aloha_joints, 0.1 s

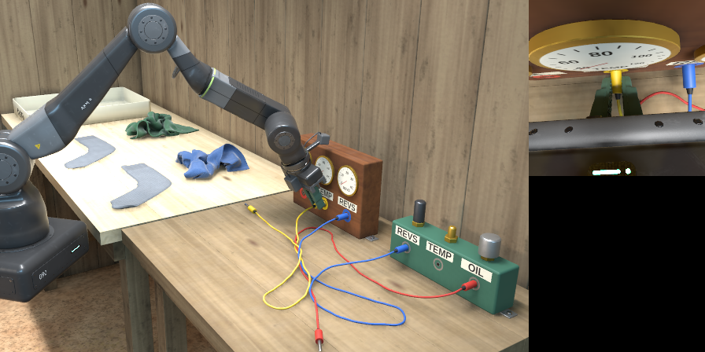R joints -29 57 63 16 33 -29, 699 325 914, 33 36 -87, 73 -69 -1, 12. Torso joints 490. Base. Camera 923 -1043 1474, -24 91 -34, 97 26 0
[-0.511, 0.992, 1.097, 0.277, 0.583, -0.498, 0.11, 0.490, 0.000, 0.000, 0.000]

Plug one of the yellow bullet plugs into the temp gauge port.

[-0.510, 0.991, 1.103, 0.289, 0.565, -0.512, 0.31, 0.490, 0.000, 0.000, 0.000]
